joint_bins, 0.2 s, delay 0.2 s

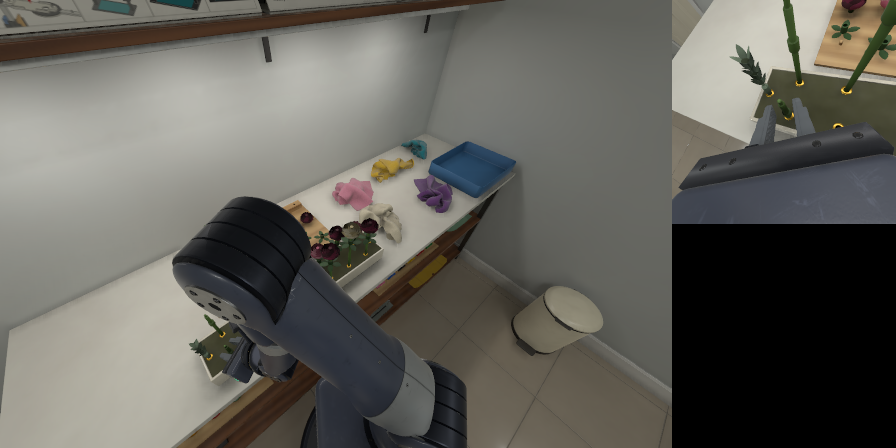R joints -64 45 126 0 -40 0, 249 390 103, 33 69 -64, 90 -43 0, 27. Torso joints 548. Base. Camera 20 146 774, 69 -8 -72, -11 -99 0

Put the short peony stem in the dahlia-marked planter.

133 103 130 127 151 128 62 128 128 128 128
